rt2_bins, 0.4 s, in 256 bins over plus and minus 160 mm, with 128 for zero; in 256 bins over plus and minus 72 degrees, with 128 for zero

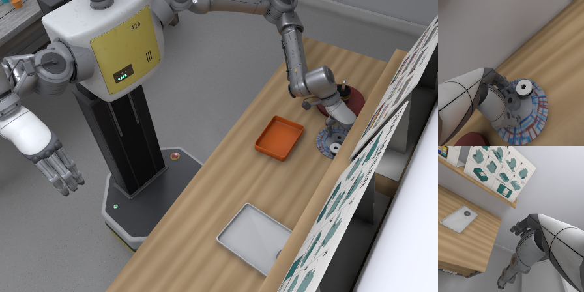R 443 -409 496, 0 0 -100, 100 0 0, 104, tips 9 -10 133, 25 112 135, 7 113 135, -11 113 131. L 675 380 22, -1 0 -100, -100 -7 1, 52, tips 13 -17 134, 25 -85 135, 7 -85 136, -11 -85 132. Base. Camera 1070 -522 1187, -46 41 -78, 73 68 -7

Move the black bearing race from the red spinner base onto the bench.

0 128 128 128 128 128 128 0 128 128 128 128 128 128 128 128 128 128 128 128 126 131 146 127 128 128 127 128 128 128 128 128 128 128 128 128 128 128 128 128 128 128
